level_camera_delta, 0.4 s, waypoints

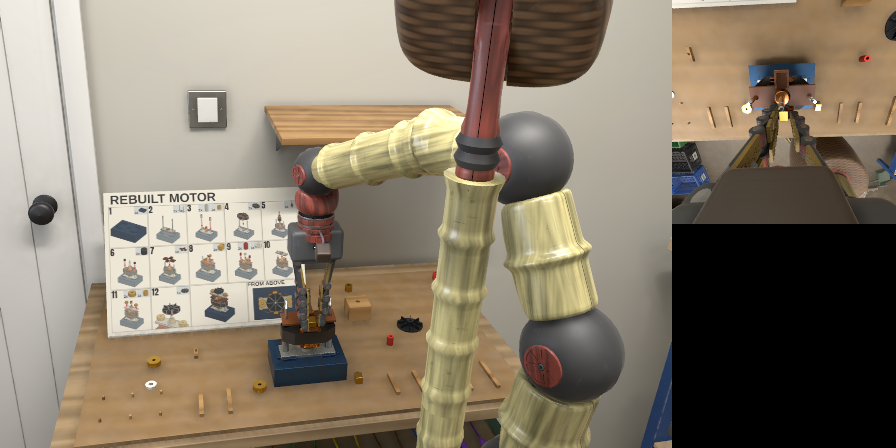R -15 617 1020, 0 100 0, 97 0 23, 20. Base. Camera 766, 2 39 92, 100 -5 0

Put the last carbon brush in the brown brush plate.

R506426499500480500501 B500500500
